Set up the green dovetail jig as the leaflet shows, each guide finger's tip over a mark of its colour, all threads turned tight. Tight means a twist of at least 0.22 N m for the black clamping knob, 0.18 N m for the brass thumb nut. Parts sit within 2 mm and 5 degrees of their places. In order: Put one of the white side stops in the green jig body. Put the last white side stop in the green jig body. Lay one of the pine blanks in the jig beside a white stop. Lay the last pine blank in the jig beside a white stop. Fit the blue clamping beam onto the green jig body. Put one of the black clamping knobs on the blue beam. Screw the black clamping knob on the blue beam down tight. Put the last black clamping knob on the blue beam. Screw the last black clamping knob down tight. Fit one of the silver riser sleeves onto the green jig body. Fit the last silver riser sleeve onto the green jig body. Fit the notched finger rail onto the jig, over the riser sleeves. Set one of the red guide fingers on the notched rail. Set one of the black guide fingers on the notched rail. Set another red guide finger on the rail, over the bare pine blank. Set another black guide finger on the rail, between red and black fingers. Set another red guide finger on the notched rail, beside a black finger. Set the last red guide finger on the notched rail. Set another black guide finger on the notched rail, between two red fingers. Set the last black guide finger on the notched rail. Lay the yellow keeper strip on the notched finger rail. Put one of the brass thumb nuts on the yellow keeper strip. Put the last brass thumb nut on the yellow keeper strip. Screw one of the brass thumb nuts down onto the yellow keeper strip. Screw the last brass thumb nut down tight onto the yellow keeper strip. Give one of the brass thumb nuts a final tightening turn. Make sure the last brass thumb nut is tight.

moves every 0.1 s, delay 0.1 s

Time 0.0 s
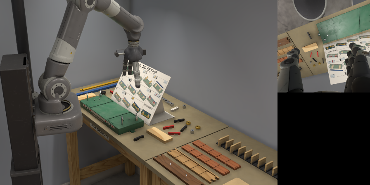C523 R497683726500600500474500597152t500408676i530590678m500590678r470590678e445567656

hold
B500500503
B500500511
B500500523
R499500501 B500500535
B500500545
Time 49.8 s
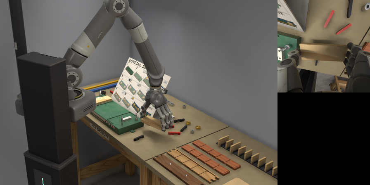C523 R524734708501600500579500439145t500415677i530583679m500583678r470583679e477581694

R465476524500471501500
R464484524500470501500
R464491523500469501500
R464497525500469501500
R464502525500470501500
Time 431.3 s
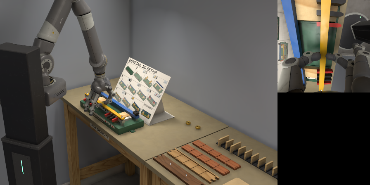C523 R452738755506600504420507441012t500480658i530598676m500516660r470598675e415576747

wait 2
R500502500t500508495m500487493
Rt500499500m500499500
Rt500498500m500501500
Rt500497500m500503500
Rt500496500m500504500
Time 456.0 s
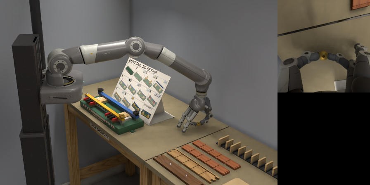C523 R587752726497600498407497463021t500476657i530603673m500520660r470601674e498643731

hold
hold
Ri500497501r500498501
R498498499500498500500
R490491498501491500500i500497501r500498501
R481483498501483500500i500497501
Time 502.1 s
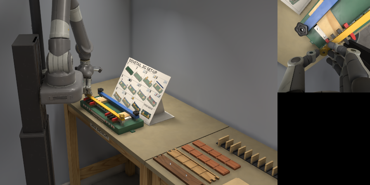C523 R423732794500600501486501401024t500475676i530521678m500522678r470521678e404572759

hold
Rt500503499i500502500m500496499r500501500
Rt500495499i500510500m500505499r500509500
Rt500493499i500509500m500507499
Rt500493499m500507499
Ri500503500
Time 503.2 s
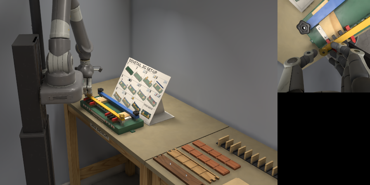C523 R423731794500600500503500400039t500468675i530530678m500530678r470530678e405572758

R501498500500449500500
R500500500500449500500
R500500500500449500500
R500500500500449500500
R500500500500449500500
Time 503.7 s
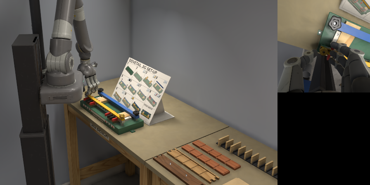C523 R423731794500600500586500449039t500468675i530530678m500530678r470530678e412571755

R500500500500449500500
R500500500500449500500
R500500499500449500500
R500500499500449500500
R500500500499449500500
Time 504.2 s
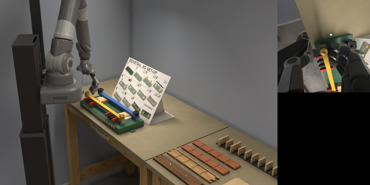C523 R423731794500600500590500544039t500468675i530530678m500530678r470530678e420571754

R500500500499449500500
R500500500500449501500
R500500500500449501500
R500501499500449500500
R500504500500450500500
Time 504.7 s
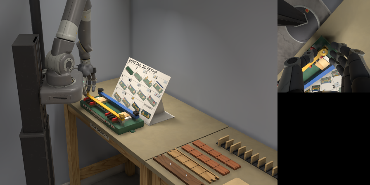C523 R423731794500600500511500599039t500468675i530530678m500530678r470530678e428572752

R500504500500463500500
R500502500500484500500
hold
hold
hold
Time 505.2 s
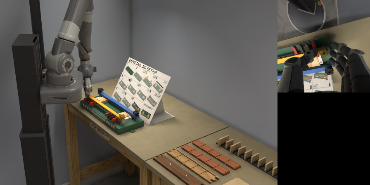C523 R423732794500600500467500595039t500468675i530530678m500530678r470530678e433574752

hold
Ri500499500m500499500r500499500
Rt500508501i500495500m500494500r500495500
Rt500510501
Rt500504500i500495500m500494500r500495500
Rt500505500i500495500m500495500r500495500
Rt500501500i500499500m500499500r500501500
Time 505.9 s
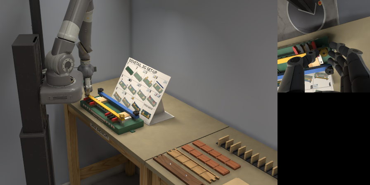C523 R423732794500600500468500595027t500474676i530525678m500525678r470525678e433574752

Rt500507498i500498499m500497499r500498499
Rt500514495i500495498m500493497r500495498
Rt500518493i500493498m500490497r500492498
R500500501500514500500t500516494i500494498m500490497r500494498
R500500501500535500500i500496499m500488497r500496499
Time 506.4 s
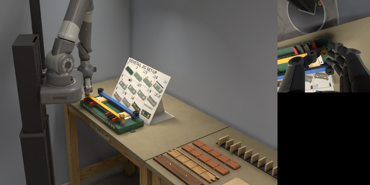C523 R423732794500600499471501596022t500479675i530518676m500524678r470518676e433574752

R500500502501548500500t500513496
R500499502501552500500t500511496i500500501m500488496r500500501
R501499502500552500500t500510497i500501501m500490497r500501501
R501500501500552500500t500508498i500502501m500492498r500502501
R501500501500553500500t500506498i500502500m500493498r500502500
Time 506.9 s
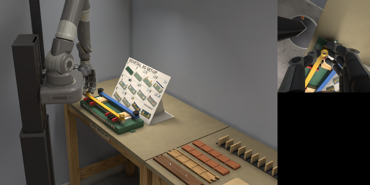C523 R423732794500600500558500581023t500478675i530517676m500524678r470516676e426573754

R501500501500553500500t500505498i500503500r500503500
R501500501500552500500t500504499i500503501m500494499r500503501
R501500500500552500500m500493498e488499502
R501500500500552499500t500506498
R501500499500551499500m500493498r500499500
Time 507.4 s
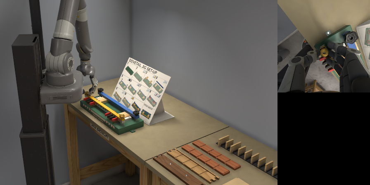C523 R423732794499600500600501494023t500477676i530520677m500524678r470520677e418572756

R501500500500551500500
R500500497499552501500m500494499r500500499
R497501493499552501500t500506498i500499500m500493498
R493501490499553501500t500497501i500500501m500495499r500501501
R489501489498553501500m500495499
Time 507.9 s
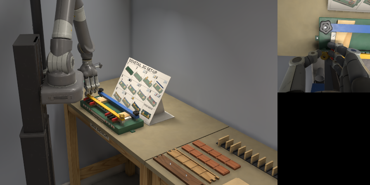C523 R427732797501600503550502414018t500482674i530520677m500524679r470521677e410572757

R489501492498553501500r500499501
R496501498499538501500m500496499
R500501500500516501500m500495499
R500501499500504500500t500502500
Rm500495499
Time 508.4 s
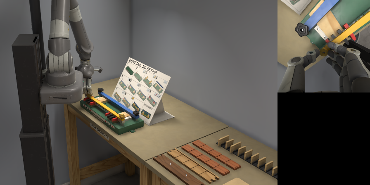C523 R423732794500600501487501401024t500475676i530520678m500522679r470521678e403573759

Rt500503499m500495498
Ri500501500r500501500
Rt500495499i500510500m500504499r500508500
Rt500493499i500512500m500505499
Rt500493499i500511500m500506499
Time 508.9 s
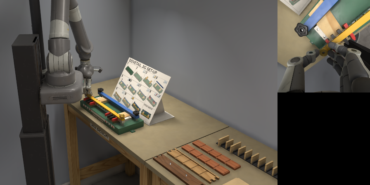C523 R423732794500600500486500401027t500473676i530524678m500524678r470525678e402573759

Rt500496500i500508500m500504500
Rt500499500
hold
R500496500i500501500
R500489500
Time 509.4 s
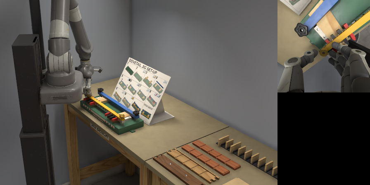C523 R423732794500600500486500401037t500468676i530533678m500528678r470529678e402573759

R500484500i500497500
R500483499i500496500
R500487500i500496500
hold
hold
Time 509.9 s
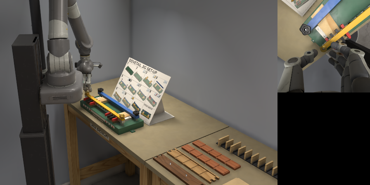C523 R423724794500600501486501401037t500468676i530530678m500528678r470529678e401569752

hold
B495500500
B486500500
B479500500
B481500500
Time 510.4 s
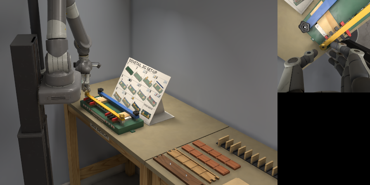C523 R420725794500600500486500401037t500468676i530529678m500528678r470529678e398569751

hold
hold
hold
hold
hold
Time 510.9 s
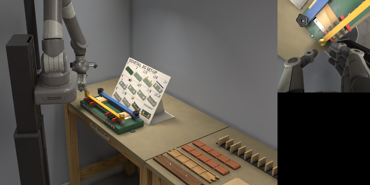C523 R416725793500600500486500401037t500468676i530529678m500528678r470529678e393569751

hold
hold
hold
hold
R510500496500489500500t500499500i500501500m500502500r500502499
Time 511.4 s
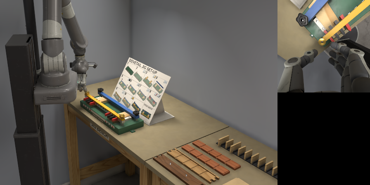C523 R416725793500600500486500401037t500468676i530529678m500528678r470529678e393569751

R520500491500476500500r500502499
R528500488500467500500r500502500
R532500486500461500500
R534499485500459500500
R535499485500458500500
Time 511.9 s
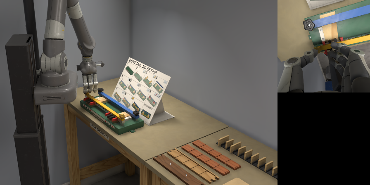C523 R429725788500600500541500409039t500468676i530530678m500530678r470531678e403568749

R534500485500458500500
R534500485500458499500
R533500484500458499500
R530500481500458500500
R528499479499458500500
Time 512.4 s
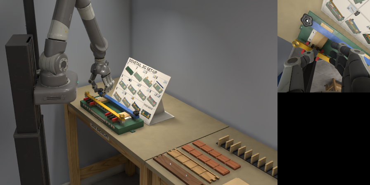C523 R448725779500600501595500468039t500468676i530530678m500530678r470531678e417568744

R525499477500458499500
R523500476500458499500
R522500475500458500500
R521500475499458500500
R521500474499458500500
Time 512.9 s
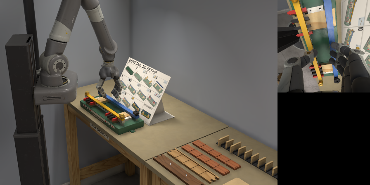C523 R462724766500600500588500547039t500468676i530530678m500530678r470531678e427568735

R520499474500459500500
R519499472500459500500
R517500470500458499500
R515500469500458500500
R512500467499458500500
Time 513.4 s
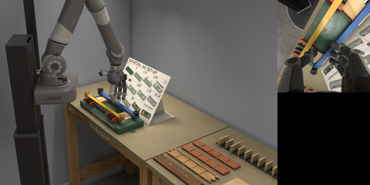C523 R472724751500600501526499596039t500468676i530530678m500530678r470531678e434568723

R510500465499458499500
R508500464500459500500
R507499464500460500500
R507500464500460500500
R507500465499460500500
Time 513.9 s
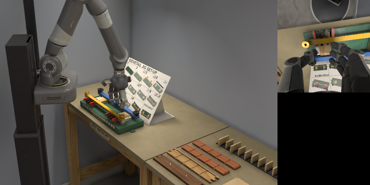C523 R478724731500600501449499586039t500468676i530530678m500530678r470531678e436568709

R507501469499463500500
R506502474500469500500
R504505481500478500500
R503508488499486499500
R502506495499493499500
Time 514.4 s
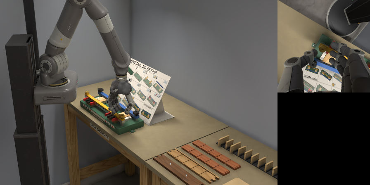C523 R481726716500600501410499545039t500468676i530530678m500530678r470531678e437570697

R500502499
hold
hold
R500505500
R500509500
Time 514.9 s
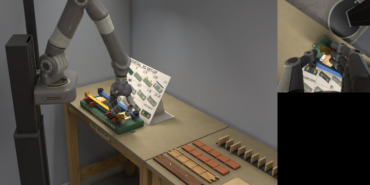C523 R481727716500600500409500541039t500468676i530530678m500530678r470531678e439571696

R500510500
R500508500
hold
R500501500
hold
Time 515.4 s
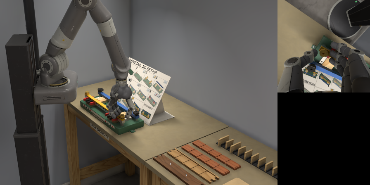C523 R481731716500600500409500541039t500468676i530530678m500530678r470531678e443573697

hold
Rt500504500i500496500m500497500r500496500
Rt500507500i500494500m500494500r500494500
Rt500506499i500497500m500497500r500497500
Rt500502500i500498500m500498500r500498500
Rt500504500i500496500m500496500r500495500
hold
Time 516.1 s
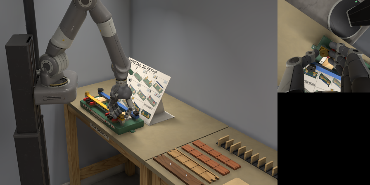C523 R481731716500600500409500541030t500473675i530525678m500526678r470526678e443573697

Ri500496500m500496500r500495500
Rt500504499m500498500r500498500
Rt500513495i500494498m500494498r500495498
R500500500t500521491i500491496m500489496r500491496
R500500500500504500500t500518492i500493497m500490496r500493497
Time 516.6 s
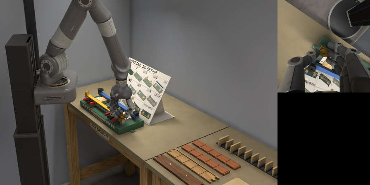C523 R481731716500600500409500541023t500477675i530518677m500523678r470519677e443573697

R499500501500522500500t500516494i500496499m500488497r500495499
R498499501500542500500t500514495r500499500
R498499501500551500500t500513496i500500501
R499499501500553500500t500511497i500501501m500488497r500501501
R499499501500554500500t500510497i500502501m500490497r500502501
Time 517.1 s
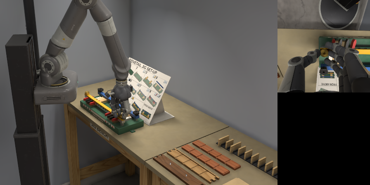C523 R481732715500600500451500587022t500478675i530513675m500524678r470513675e443572701

R500500502500554500500t500508497i500502501m500492498r500503501
R500500502500553500500t500506498i500503501m500493498r500503501
R500500501500553500500t500504498i500503501m500494498r500504501
R501500501500553499500t500504499i500503501m500493498
R501500501500553499500
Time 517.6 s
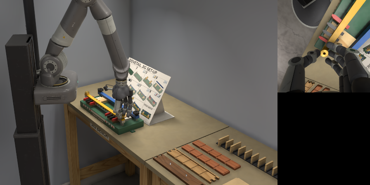C523 R481732716500600500550500587024t500477675i530517677m500524678r470517676e443572709

R501500501500553500500t500506498i500501500
R500500501500552500500e499500520
R501500500500552500500t500508498i500499500m500493498r500499500
R501500500500552500500
R501500500500552500500m500492498r500498500
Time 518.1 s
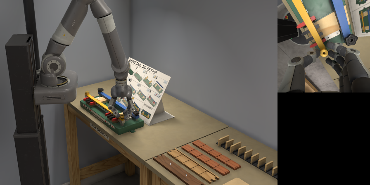C523 R481732716500600500600500503023t500477676i530518677m500524678r470518677e442572718

R501500500500552500500r500499500
R501500500500552500500t500506498m500493498
R501500499500552500500t500505498i500501500m500495498r500501500
R501500499500552500500t500504499m500495499r500502501
R501500499499552500500t500504499
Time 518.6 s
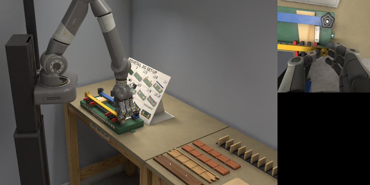C523 R481731716500600500555500417023t500477676i530517677m500523678r470517677e441573727

R500500499499552500500i500501500
R500500499500552500500
R500500499500552500500
R500500499500552500500
R500500499500552500500
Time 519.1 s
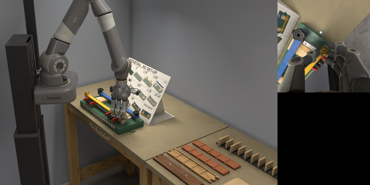C523 R481731716500600500458500409024t500476676i530518677m500523678r470518677e440575738

R500500499499552500500i500501500r500501500
R500500499499552500500t500504498
R499500499500548500500
R499500499500530500500
Rt500506498i500499500m500495498r500499500
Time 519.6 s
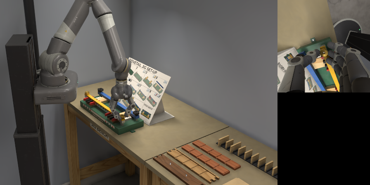C523 R481731716500600500402500481024t500476676i530519677m500523678r470519677e439580752

R500500500500501500500t500509498i500498500m500494498r500498500
Rt500510497i500497499r500497499
Rt500507498i500498499m500495498r500499499
Rt500501499i500501500m500498499r500501500
Rt500498500i500503501m500501500r500503501
Rt500497500i500504501m500502500r500504501
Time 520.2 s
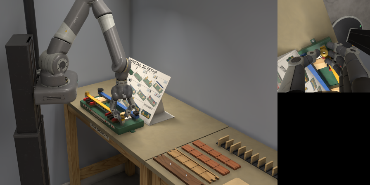C523 R482732716500600500401500485024t500477676i530517676m500524678r470517677e439581753

Rt500496500i500505500m500503500r500505500
Rt500495500i500505500m500504500r500505500
Rt500494500i500508500m500505500r500508500
Ri500507501r500507501
hold
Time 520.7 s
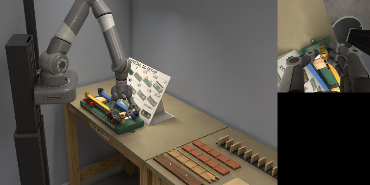C523 R481731716500600500401500484034t500471676i530524677m500528678r470525677e439581753

Ri500503501
R500499499500496500500
R500497499500477500500i500501500r500501500
R499496500500458500500
R499498500500450500500
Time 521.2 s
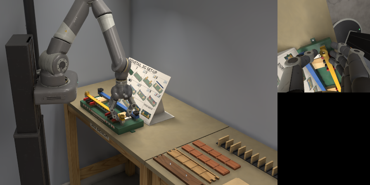C523 R481731716500600500405500469039t500468676i530530678m500530678r470529678e439580751

R500499500500448500500
R501500500500448501500
R500500500500448501500
R500500500500448500500
R500499500501448500500
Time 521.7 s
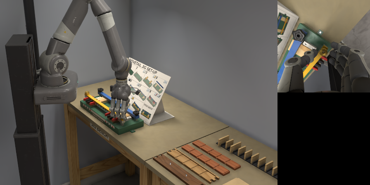C523 R481730716500600500475499403039t500468676i530530678m500530678r470530678e440574738

R499500500500448500500
R500500500500448500500
R500500500500448500500
R500500500500448500500
R500500500500448500500
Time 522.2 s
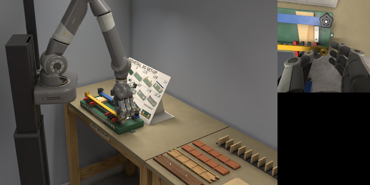C523 R481730716500600499569499428039t500468676i530530678m500530678r470530678e440572727

R500499500500448501500
R499500500500449501500
R500500499501449500500
R500500499501448500500
R500500500500448500500
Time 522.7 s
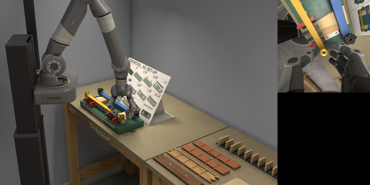C523 R481730716500600500598500521039t500468676i530530678m500530678r470530678e441571717

R500500500500448500500
R500500500500448500500
R500500500500448500500
R500500500500449500500
R500500500500449500500e500501489
